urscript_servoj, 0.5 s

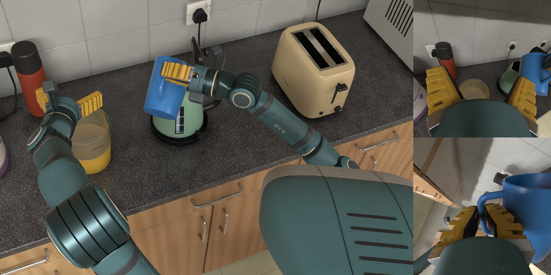R joints 21 96 104 89 82 -32 52, 649 167 348, 38 93 0, 47 -19 -86, 8. L joints -7 5 -36 114 107 32 42, 586 394 351, 96 -13 -26, -14 -99 0, 87. Torso joints 104. Camera -215 230 1219, 60 -12 -79, -12 -99 7
servoj([0.3612, 1.6790, 1.8145, 1.5576, 1.4393, -0.5648, 0.9153]) # right
rq_move(230) # right
servoj([-0.1211, 0.0919, -0.6203, 1.9868, 1.8751, 0.5554, 0.7400]) # left
rq_move(1) # left
set_torso([0.104])

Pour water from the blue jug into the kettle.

servoj([0.3734, 1.6790, 1.7939, 1.5960, 1.3956, -0.5459, 0.8599]) # right
rq_move(247) # right
servoj([-0.1226, 0.0881, -0.6192, 1.9849, 1.8685, 0.5512, 0.7468]) # left
set_torso([0.102])
